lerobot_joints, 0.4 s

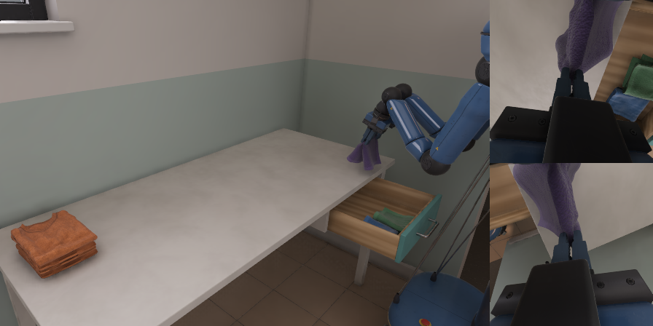R joints -25 14 116 -10 -112 -69, 510 -51 958, 34 -1 -94, 94 -1 34, 9. L joints -24 14 117 -9 -112 -71, 510 56 957, 34 0 -94, -94 1 -34, 8. Torso joints 667. Base. Camera -120 1495 1484, 63 -67 -40, -72 -69 2
{"right_j1.pos": -25.2, "right_j2.pos": 14.3, "right_j3.pos": 116.3, "right_j4.pos": -9.5, "right_j5.pos": -112.4, "right_j6.pos": -69.5, "right_grip.pos": 9, "left_j1.pos": -24.2, "left_j2.pos": 14.0, "left_j3.pos": 116.7, "left_j4.pos": -8.6, "left_j5.pos": -112.3, "left_j6.pos": -70.9, "left_grip.pos": 8, "t1.pos": 667.1, "forward.pos": 0.0, "left.pos": 0.0, "turn_left.pos": 0.0}

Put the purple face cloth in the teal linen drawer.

{"right_j1.pos": -29.7, "right_j2.pos": 7.8, "right_j3.pos": 123.0, "right_j4.pos": -11.1, "right_j5.pos": -112.6, "right_j6.pos": -67.0, "right_grip.pos": 6, "left_j1.pos": -26.8, "left_j2.pos": 5.9, "left_j3.pos": 125.4, "left_j4.pos": -10.2, "left_j5.pos": -112.6, "left_j6.pos": -68.1, "left_grip.pos": 5, "t1.pos": 667.1, "forward.pos": 0.0, "left.pos": 0.1, "turn_left.pos": 0.0}
